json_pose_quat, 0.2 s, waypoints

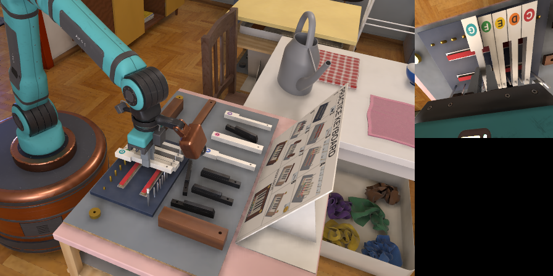R 735 -163 69, 0 0 -100, -13 99 0, 11. Camera 1153 -713 731, -32 70 -64, 88 47 8
{"arm": {"position": [0.735, -0.163, 0.069], "rotation": [0.002, 0.063, -0.998, -0.001], "gripper": 0.011}}

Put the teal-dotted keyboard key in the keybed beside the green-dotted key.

{"arm": {"position": [0.735, -0.163, 0.063], "rotation": [0.001, 0.063, -0.998, -0.001], "gripper": 0.000}}
